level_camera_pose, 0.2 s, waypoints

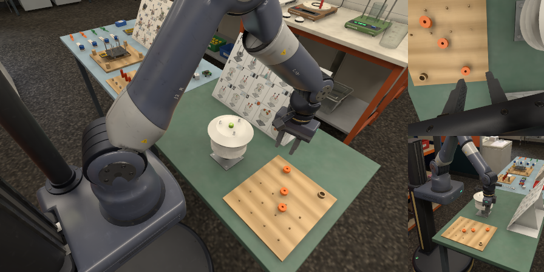R 260 517 453, -1 100 0, -78 -1 62, 36. Base. Camera 644, 1 72 69, 100 -2 0
R565629363499600500422499562036 B500500500

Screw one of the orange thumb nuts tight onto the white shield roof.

R571639361499600499419500559036
